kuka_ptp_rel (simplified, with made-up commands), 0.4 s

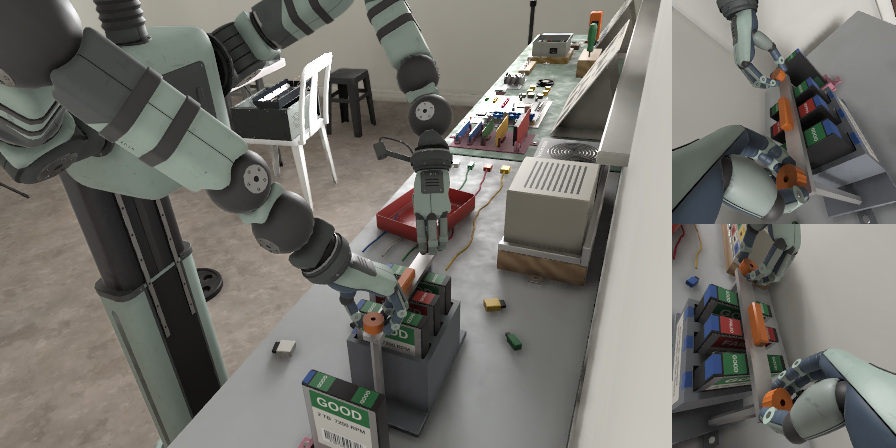R joints 128 21 23 112 5 7 -48, 505 -112 190, -2 -1 -100, 78 62 -2, 19, tips 14 25 104, 18 55 104, 3 58 105, -11 54 103. L joints 123 23 27 102 -1 -14 -74, 506 88 190, -1 0 -100, -39 92 1, 21, tips 12 -23 104, 17 -56 105, 3 -57 105, -11 -51 103. Torso joints 816. Base. Camera 758 -570 650, -46 73 -51, 87 48 -11

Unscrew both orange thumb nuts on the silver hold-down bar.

R: PTP_REL {A1 -6.22, A2 -2.11, A3 -4.14, A4 -18.62, A5 -15.93, A6 -36.91, A7 -34.12}
R: GRIP(5.3)
R: SET_thumb({thumb_x -0.6, thumb_y -4.9, thumb_z 2.7})
R: SET_index({index_x -0.2, index_y 4.2, index_z 1.8})
R: SET_middle({middle_x -0.8, middle_y 2.5, middle_z 0.9})
L: PTP_REL {A1 2.62, A2 -7.08, A3 7.19, A4 11.21, A5 24.49, A6 29.65, A7 49.89}
L: GRIP(6.8)
L: SET_thumb({thumb_x -1.2, thumb_y 14.0, thumb_z 6.7})
L: SET_index({index_x 0.0, index_y -7.5, index_z 3.1})
L: SET_middle({middle_x 0.4, middle_y -3.0, middle_z 1.7})
